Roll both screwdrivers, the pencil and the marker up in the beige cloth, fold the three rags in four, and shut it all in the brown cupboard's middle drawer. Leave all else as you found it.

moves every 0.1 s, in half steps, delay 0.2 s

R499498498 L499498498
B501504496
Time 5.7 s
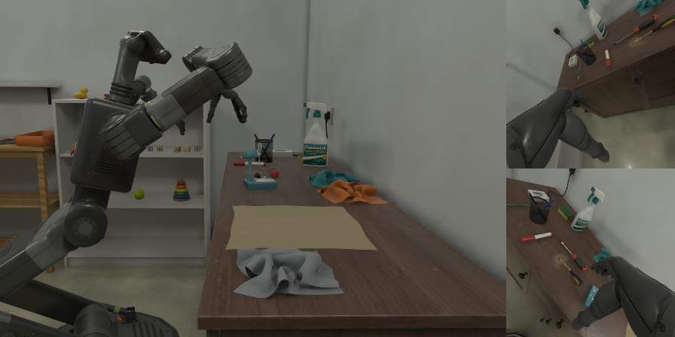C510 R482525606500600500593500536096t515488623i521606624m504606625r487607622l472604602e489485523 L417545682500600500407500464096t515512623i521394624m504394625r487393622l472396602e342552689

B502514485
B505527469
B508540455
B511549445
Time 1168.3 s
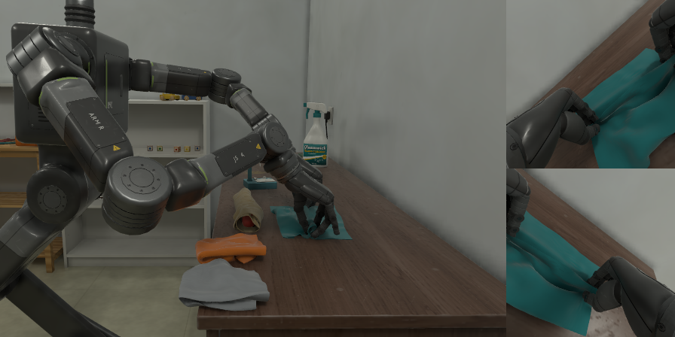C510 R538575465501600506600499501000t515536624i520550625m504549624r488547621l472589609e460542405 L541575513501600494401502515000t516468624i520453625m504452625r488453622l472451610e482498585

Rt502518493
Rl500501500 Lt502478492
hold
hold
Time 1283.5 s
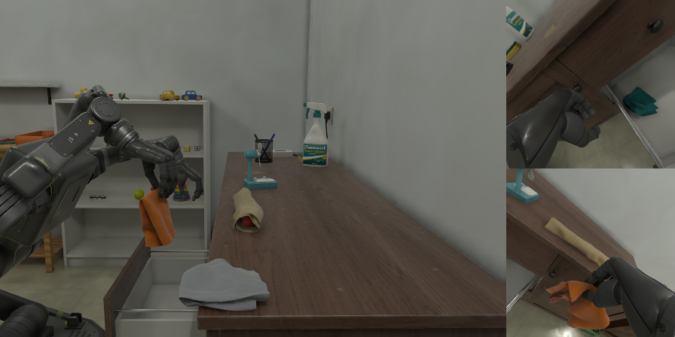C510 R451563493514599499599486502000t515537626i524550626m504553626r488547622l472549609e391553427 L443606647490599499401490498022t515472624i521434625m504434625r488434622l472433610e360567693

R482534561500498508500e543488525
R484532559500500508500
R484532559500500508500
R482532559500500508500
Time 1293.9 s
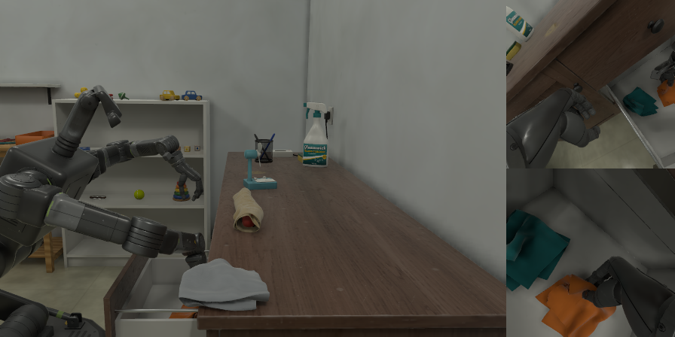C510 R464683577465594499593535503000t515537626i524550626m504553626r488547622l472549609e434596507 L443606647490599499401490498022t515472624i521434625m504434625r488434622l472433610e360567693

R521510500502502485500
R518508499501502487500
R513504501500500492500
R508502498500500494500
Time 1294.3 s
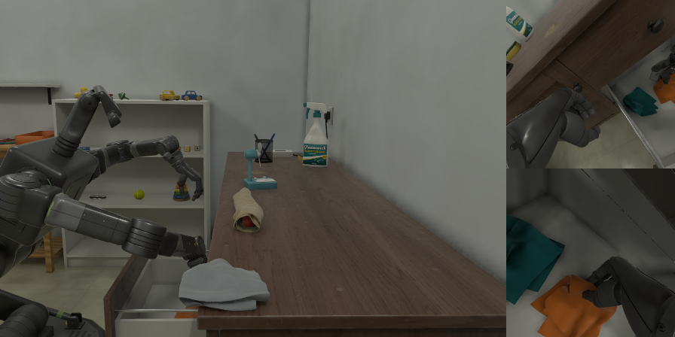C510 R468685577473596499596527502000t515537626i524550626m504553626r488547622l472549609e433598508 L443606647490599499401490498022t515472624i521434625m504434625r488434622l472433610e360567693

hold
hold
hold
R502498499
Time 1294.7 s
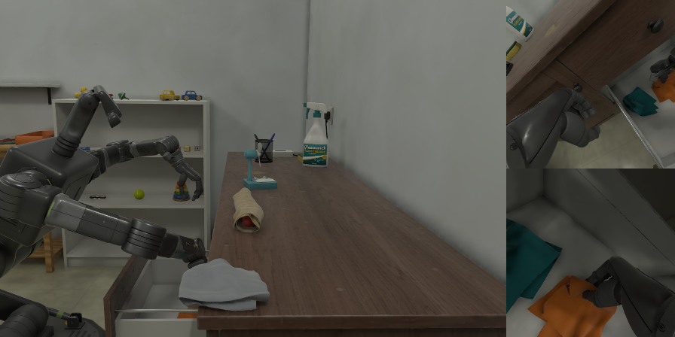C510 R470686577476597499597524502000t515537626i524551626m504553626r488547622l472549609e433598508 L443606647490599499401490498022t515472624i521434625m504434625r488434622l472433610e360567693

hold
R504498501499502498500e495512505
R506498500499504496500e493516504
R511500501501504496500e491520505
R513498501501504496500e491516507
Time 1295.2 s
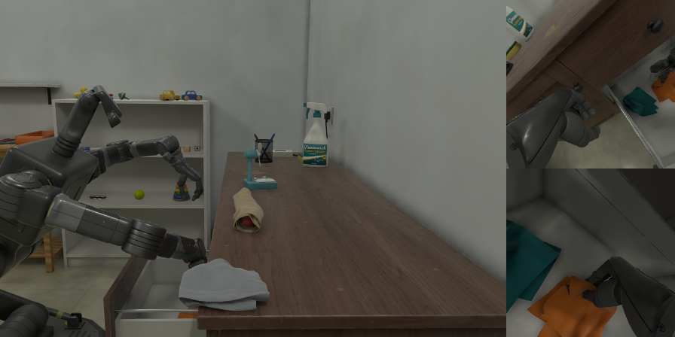C510 R471686577477597499597523501000t515537626i524551626m504553626r488547622l472549609e433600509 L443606647490599499401490498022t515472624i521434625m504434625r488434622l472433610e360567693

R511500501501504496500e491518507
R509498502500504494500e491516507
R506498500e491516505
R504498499e493514504
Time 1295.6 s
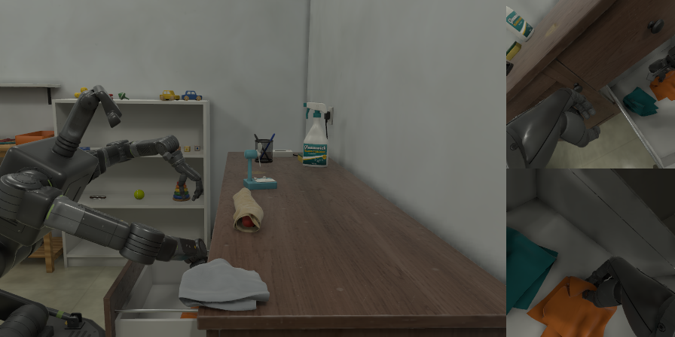C510 R473686577479598500598521499000t515537626i524551626m504553626r488547622l472549609e431603509 L443606647490599499401490498022t515472624i521434625m504434625r488434622l472433610e360567693

Re495510504
hold
hold
R498496499500502500500
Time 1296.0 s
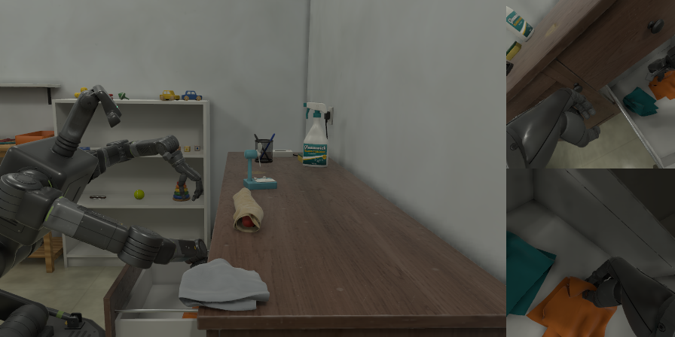C510 R474687577481598500598519498000t515537626i524551626m504553626r488547622l472549609e430604509 L443606647490599499401490498022t515472624i521434625m504434625r488434622l472433610e360567693

Rt501518493i496492496m500497497r499504500l499504501
Rt500503497i497504499m500506498r499513500l499510501
R500498500t500492498i498511499m500512499r500516500l500517500
Rt501490500i499517501m500511500r501511500
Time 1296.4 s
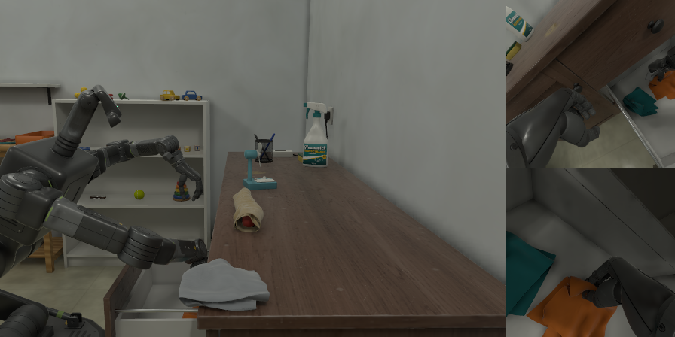C510 R474686577480598500598520497002t514538624i522554626m504557625r487555622l471555610e430604509 L443606647490599499401490498022t515472624i521434625m504434625r488434622l472433610e360567693

Rt500489501i499513500r501508500l501507499
Rt500495500i499505500r500504500l501504500
Rt500499500i500499499
hold
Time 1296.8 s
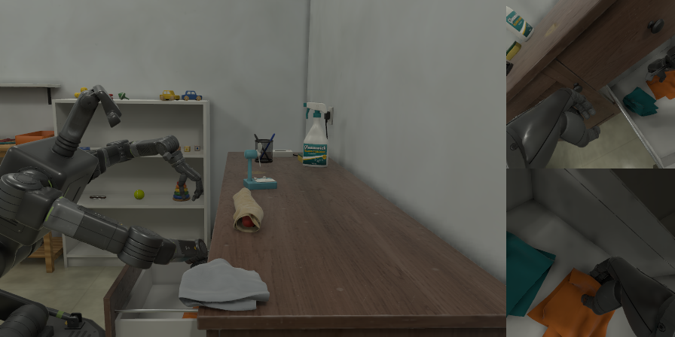C510 R474687577480598500598520497024t515527624i521567625m504566625r488565622l472567609e430604509 L443606647490599499401490498022t515472624i521434625m504434625r488434622l472433610e360567693

Rm500499500
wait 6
R502496499499500498500
R504496499500500494500e496512499
R510494499501500489500e494516500
R514496498500500485500e494516500
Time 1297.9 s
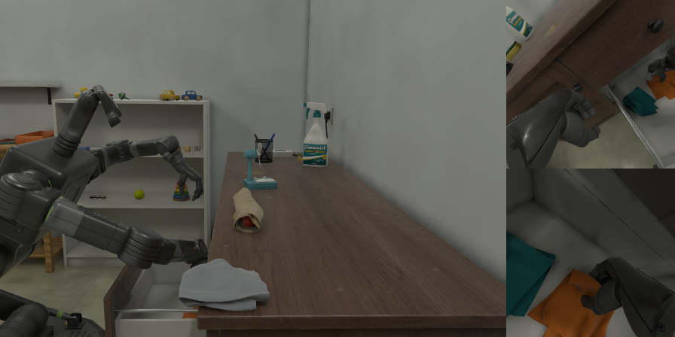C510 R475686578482598500598518497022t515528624i521566625m504565625r487566622l473568610e430605509 L443606647490599499401490498022t515472624i521434625m504434625r488434622l472433610e360567693

R522492498499500482500e495510504
R523492500500500479500e492514502
R518486499501498483500e493514498
R512480497501498487500e494510493
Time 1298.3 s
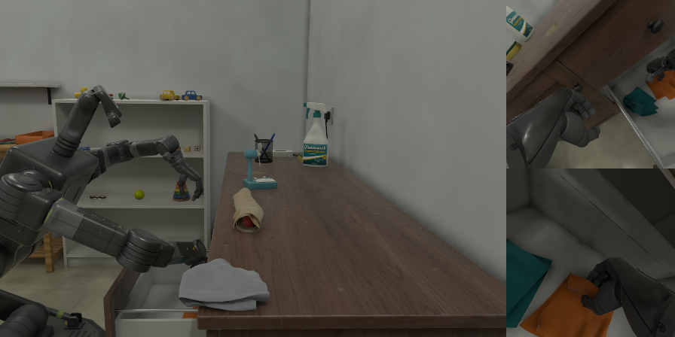C510 R479686578493600500600507497022t515528624i521566625m504565625r487566622l473568610e429607509 L443606647490599499401490498022t515472624i521434625m504434625r488434622l472433610e360567693

R503472495500498492500
R495470497
R491468496499498498500
R486470496
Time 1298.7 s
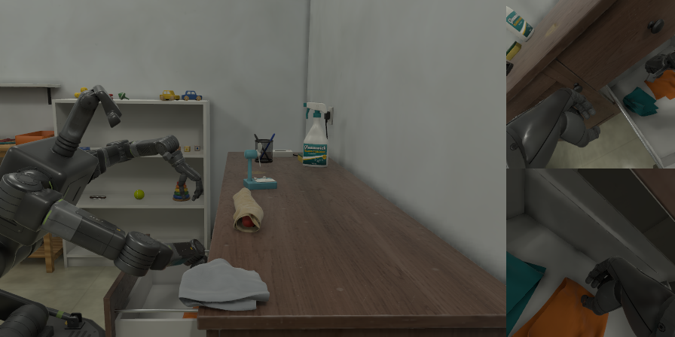C510 R480682577499600500600501499022t515528624i521566625m504565625r487566622l473568610e429608506 L443606647490599499401490498022t515472624i521434625m504434625r488434622l472433610e360567693

R482474495
R476480495501498502500
R471484494
R471486492501498502500
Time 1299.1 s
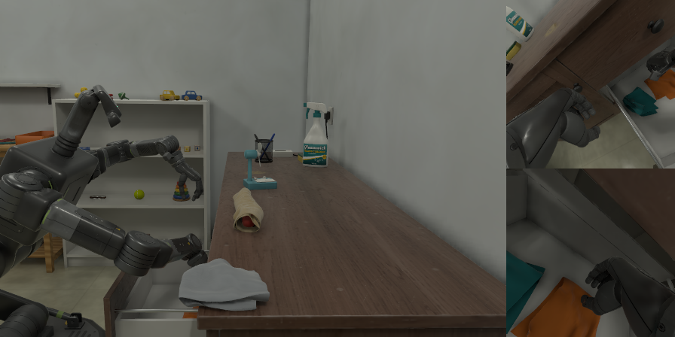C510 R478677577500600500600500499022t515528624i521566625m504565625r487566622l473568610e430606503 L443606647490599499401490498022t515472624i521434625m504434625r488434622l472433610e360567693

R469486494501498502500
R469486494501498504500
R469486492499500504500e505494488
R471486492499500504500e505492490
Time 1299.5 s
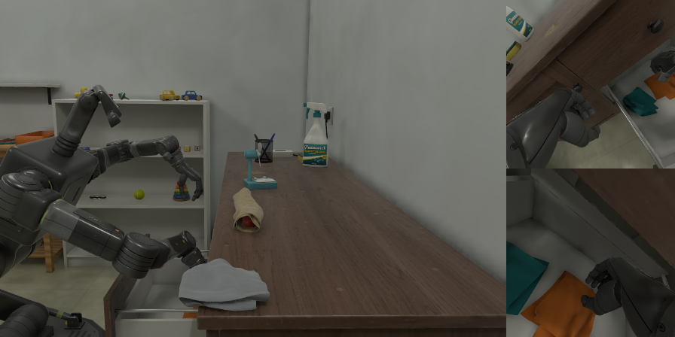C510 R471675575498600500600502501022t515528624i521566625m504565625r487566622l473568610e430606499 L443606647490599499401490498022t515472624i521434625m504434625r488434622l472433610e360567693

R471484494
R471484494501498502500
R469484492501498502500
R469486492501498504500
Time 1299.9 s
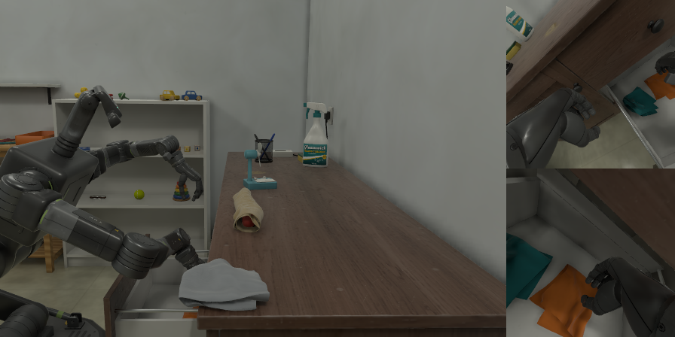C510 R466673574496600500600504501022t515528624i521566625m504565625r487566622l473568610e430605497 L443606647490599499401490498022t515472624i521434625m504434625r488434622l472433610e360567693

R471486492499498504500
R473484491
R476482490
R482478487501500502500
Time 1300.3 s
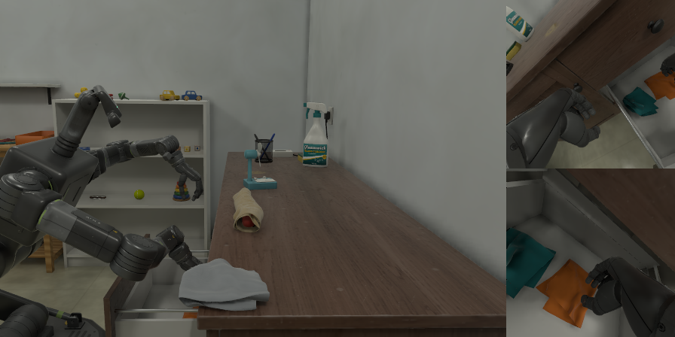C510 R460670573494600500600506503022t515528624i521566625m504565625r487566622l473568610e430605494 L443606647490599499401490498022t515472624i521434625m504434625r488434622l472433610e360567693

R487476483
R490474480501500502500e505484482
R489472482
R488472481
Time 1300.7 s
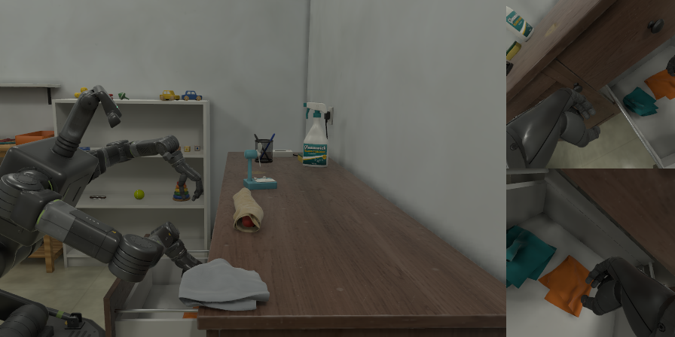C510 R457666570493600500600507503022t515528624i521566625m504565625r487566622l473568610e431604490 L443606647490599499401490498022t515472624i521434625m504434625r488434622l472433610e360567693

R488474481
R490474480501500502500
R490472480
R491472482
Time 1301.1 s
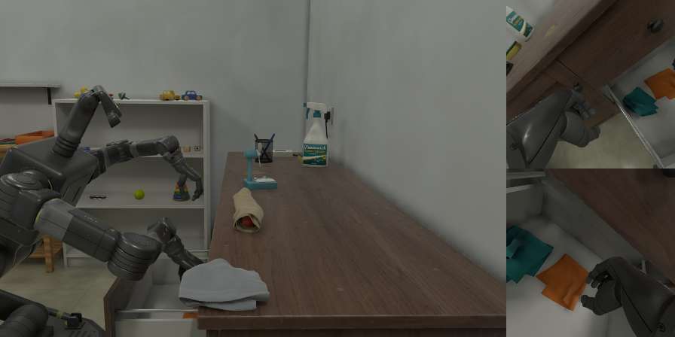C510 R455662567492600500600508503022t515528624i521566625m504565625r487566622l473568610e431601486 L443606647490599499401490498022t515472624i521434625m504434625r488434622l472433610e360567693

R489472482499500502500
R490474480
R488472481
R490474480e503482480
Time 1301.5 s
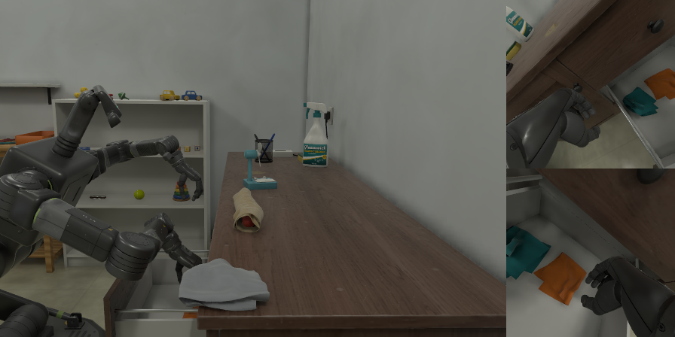C510 R453657563491600500600509503022t515528624i521566625m504565625r487566622l473568610e431599483 L443606647490599499401490498022t515472624i521434625m504434625r488434622l472433610e360567693

R490472480
R490474480501500502500
R491476482
R492478486
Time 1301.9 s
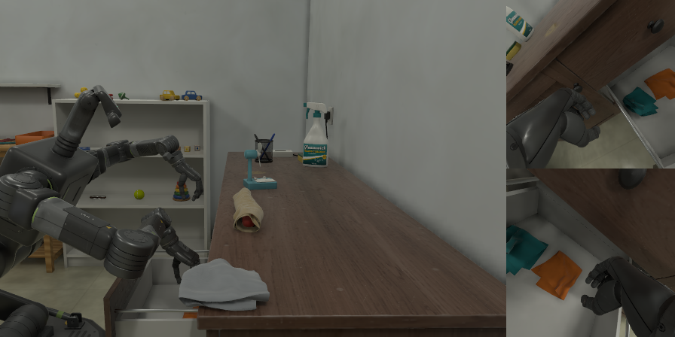C510 R452652560491600500600509503022t515528624i521566625m504565625r487566622l473568610e431596479 L443606647490599499401490498022t515472624i521434625m504434625r488434622l472433610e360567693

R493484490
R493488491
hold
hold
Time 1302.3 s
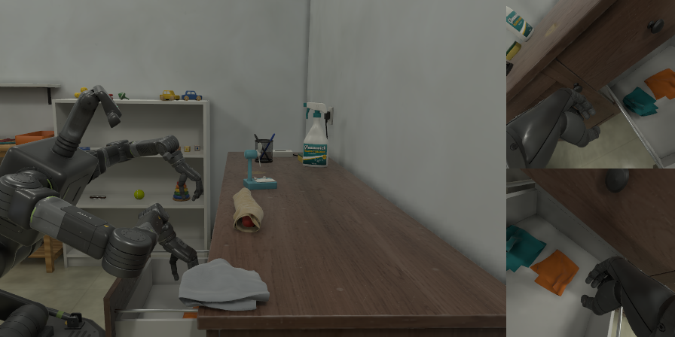C510 R450648557490599500599510503022t515528624i521566625m504565625r487566622l473568610e431595477 L443606647490599499401490498022t515472624i521434625m504434625r488434622l472433610e360567693

hold
R499488496t500497500i500502500m500503500r500503500l500503500
R498472492t500492500i500508500m500509500r500509500l500509500
R499446482t500487500i500513500m500514500r500511500l500513500
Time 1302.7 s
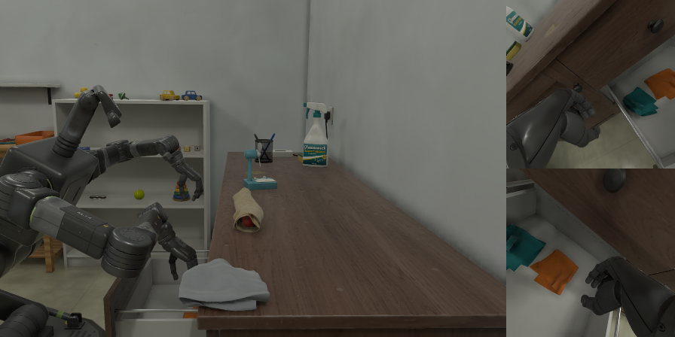C510 R450647557490599500599510503025t515527625i521567625m504567625r487567622l473569610e431595476 L443606647490599499401490498022t515472624i521434625m504434625r488434622l472433610e360567693

R497424474499500498500r500511500l500511500e504458476
R496404464501500496500e503446468
R496394455e499440461
R498404442499500496500
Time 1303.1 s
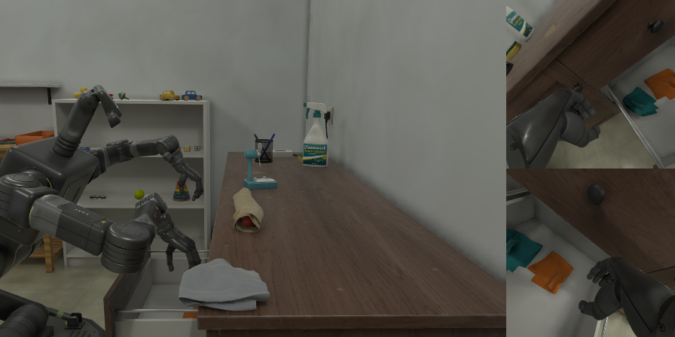C510 R450635552491600500600509503048t515515625i521578625m504579626r487579622l472582610e432587472 L443606647490599499401490498022t515472624i521434625m504434625r488434622l472433610e360567693

R502420429499498496500
R505444407
R508462391501500498500
R510476383501500496500e423480391
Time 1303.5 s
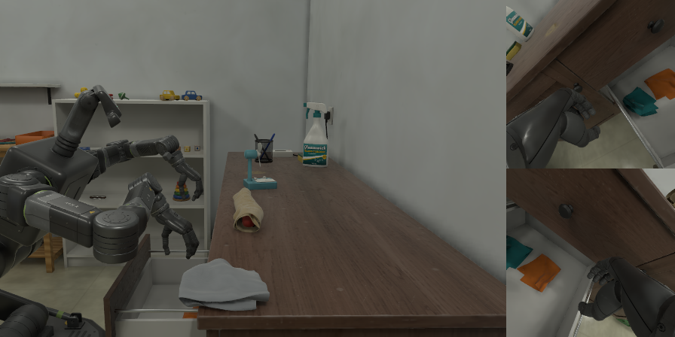C510 R450618536494600500600506503049t515515625i521579625m504579626r487580622l472582610e428579459 L443606647490599499401490498022t515472624i521434625m504434625r488434622l472433610e360567693

R511480380e411480394
R513480378499500496500e403480401
R513480378499500496500e396484411
R510482376499500496500e390484421
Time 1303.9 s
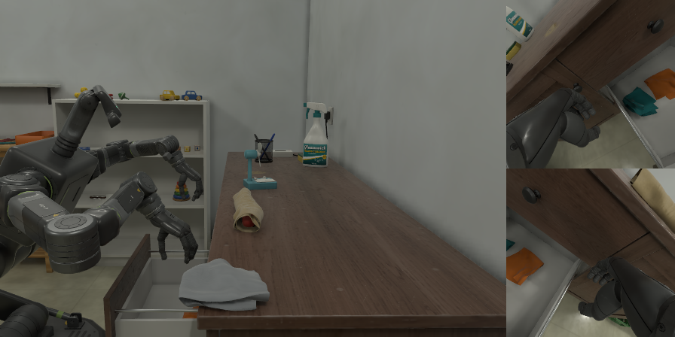C510 R453615514496600500600504503049t515515625i521579625m504579626r487580622l472582610e411575439 L443606647490599499401490498022t515472624i521434625m504434625r488434622l472433610e360567693

R511480378501500496500e387484433
R509478379500500494500e388484445
R508472381501500489500e387482453
R503464380499502484500e383480461
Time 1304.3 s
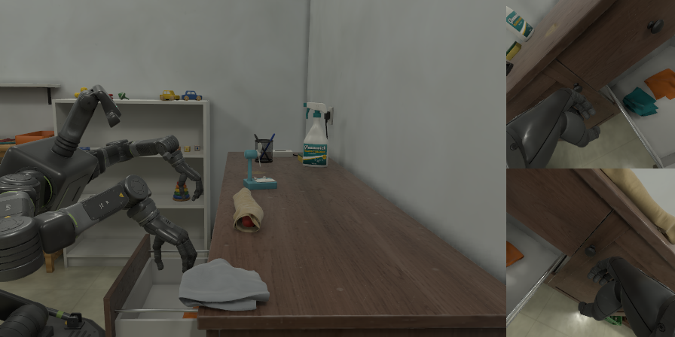C510 R456611490500600500600500504049t515515625i521579625m504579626r487580622l472582610e389572425 L443606647490599499401490498022t515472624i521434625m504434625r488434622l472433610e360567693

R502458383500502479500
R498454384501500475500
R498454384501500475500
R499452386501500475500
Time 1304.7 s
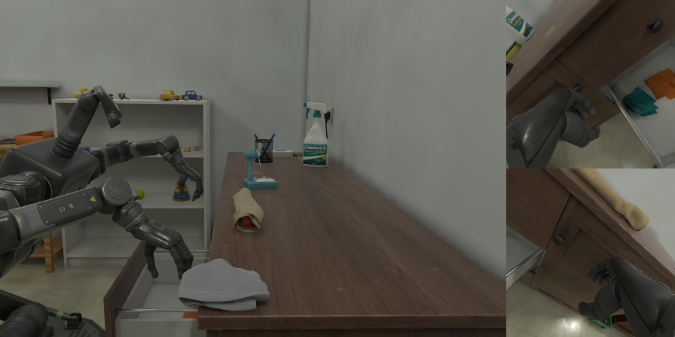C510 R457603468514599501599486503049t515515625i521579625m504580626r487580622l472582610e366568418 L443606647490599499401490498022t515472624i521434625m504434625r488434622l472433610e360567693

R499452386499500475500
R499454388499500475500
R497454387501500475500
R499454386501500475500
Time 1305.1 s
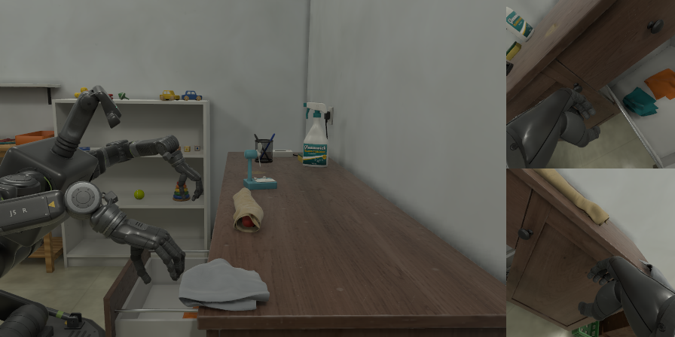C510 R457595449528596501596472503049t515515625i521579625m504580626r487580622l472582610e347565419 L443606647490599499401490498022t515472624i521434625m504434625r488434622l472433610e360567693

R499454388501500475500e459502508
R505454393500500471500e474510505
R510452397501498466500e484518502
R516450402502496462500e500524500
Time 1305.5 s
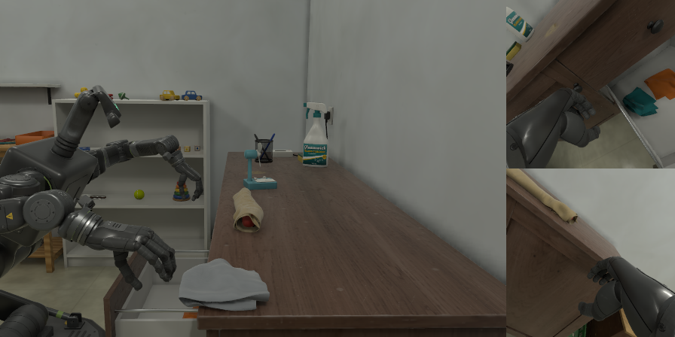C510 R459585424547588502588453503049t515515625i521579625m504580626r487580622l472582610e338565420 L443606647490599499401490498022t515472624i521434625m504434625r488434622l472433610e360567693

R519448407501494460500
R520454417500496463500
R517456429501496466500
R512468449501496475500
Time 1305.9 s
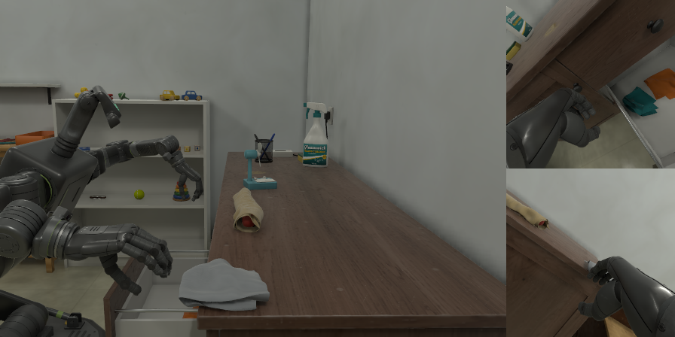C510 R463577409565576505576435505049t515515625i521579625m504580626r487580622l472582610e339571420 L443606647490599499401489498022t515472624i521434625m504434625r488434622l472433610e360568693

R507478467499498484500
R502488487
hold
hold
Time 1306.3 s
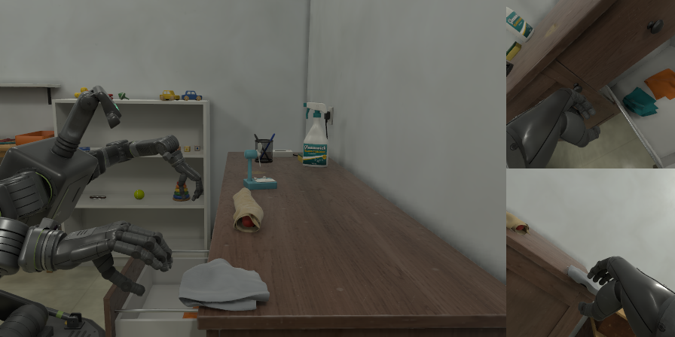C510 R465572401574567506567426505049t515515625i521579625m504580626r487580622l472582610e342575419 L443606647490599499401490498022t515472624i521434625m504434625r488434622l472433610e360568693

R499498502
hold
hold
hold
R499498504
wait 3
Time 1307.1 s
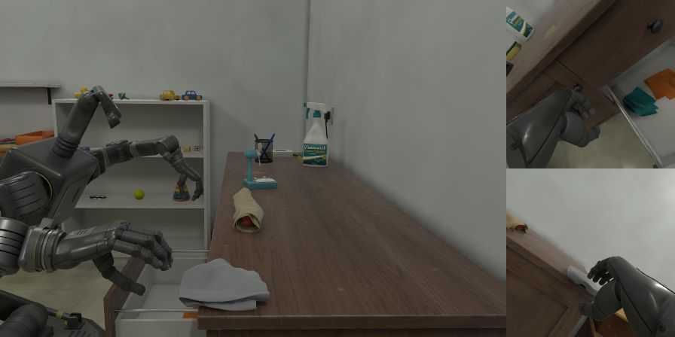C510 R465572401574567506567426505049t515515625i521579625m504580626r487580622l472582610e342574419 L443606647490599499401490498022t515472624i521434625m504434625r488434622l472433610e360567693

R500498500t500498500i500502500m500501500r500501500l500501500
R504498501t500494500i500506500m500505500r500505500l500504500
R513496501m500505500
R519496501r500504500l500504500
R522498498
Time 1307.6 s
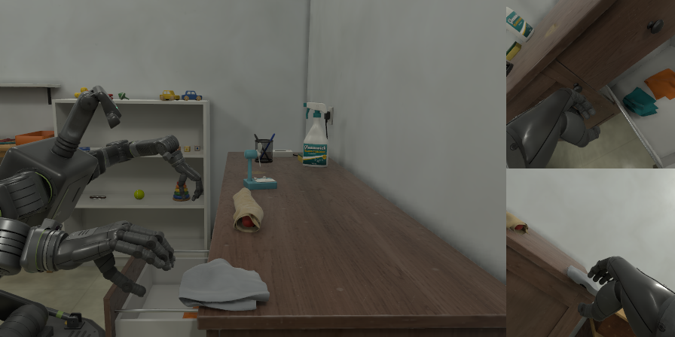C510 R466573401574567506567426505058t515510625i521584625m504583626r487584622l472586610e343574419 L443606647490599499401490498022t515472624i521434625m504434625r488434622l472433610e360567693

R525498499
R525496499
R523498500l500501499
R516498499
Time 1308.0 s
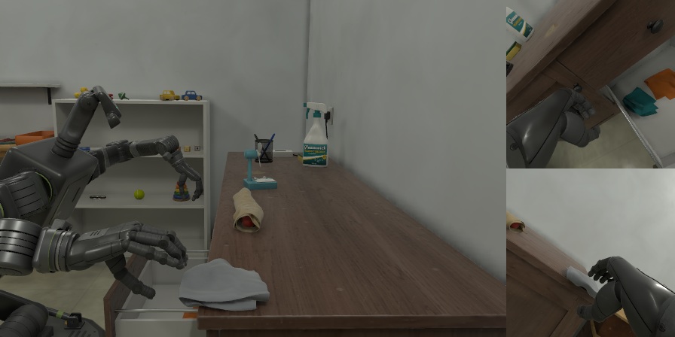C510 R472573401574567506567426505061t515509625i521585625m504584625r487585622l472588610e348573418 L443606647490599499401490498022t515472624i521434625m504434625r488434622l472433610e360567693

R510498499501500498500l500500499
hold
Rl500499500
hold
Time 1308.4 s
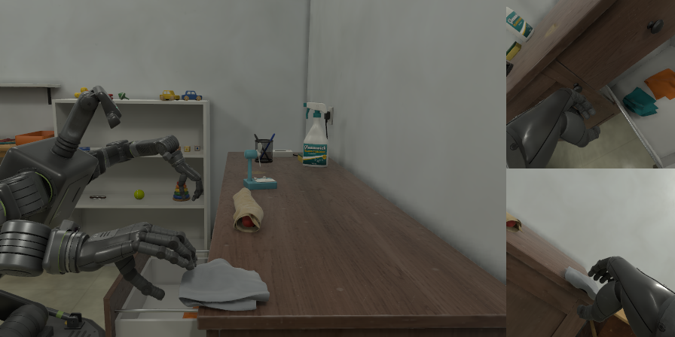C510 R474573401574567506566425505061t515509624i521585625m504584625r487585622l472588609e350573418 L443606647490599499401490498022t515472624i521434625m504434625r488434622l472433610e360568693

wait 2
Rt500503500i500497500m500497500r500497500l500496500
R501498502t500504500m500499500r500496500
R502498501t501516499i500491500m500495499
R507498502t500502500i500498500m500498500
R509498502498500501500t501512498i500492499m500495499
R511498501t499494500i500502500m500500501
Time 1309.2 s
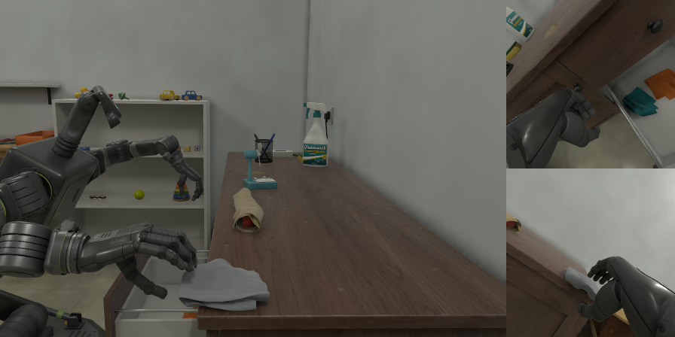C510 R475573401574566506566425505047t515518624i521579625m504581625r487582622l472583609e351572418 L443606647490599499401490498022t515472624i521434625m504434625r488434622l472433610e360568693

R511500501
R511500501
R511498501t500497500
R511498501m500500499
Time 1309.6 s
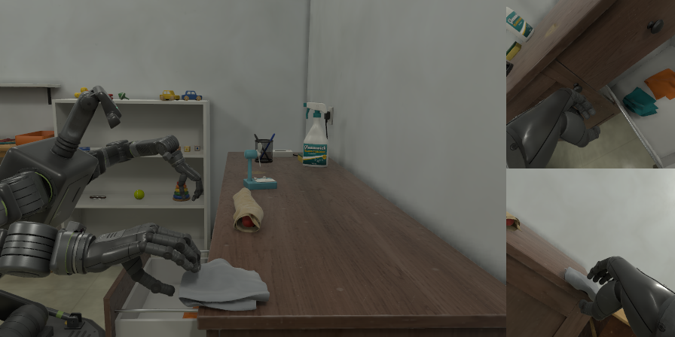C510 R477574401574567506567426505051t515514624i521580625m504580626r487581622l472583609e353572418 L443606647490599499401490498022t515472624i521434625m504434625r488434622l472433610e360568693

R511498501
R511500501
R511500503
R511500503
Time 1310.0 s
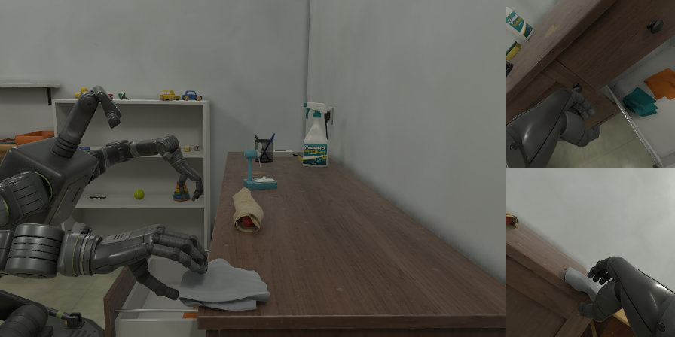C510 R479574401574567506567426505052t515513624i521580625m504580625r487581622l472583609e355571418 L443606647490599499401490498022t515472624i521434625m504434625r488434622l472433610e360567693

R509500502
R508502500
R509504502
R509504502
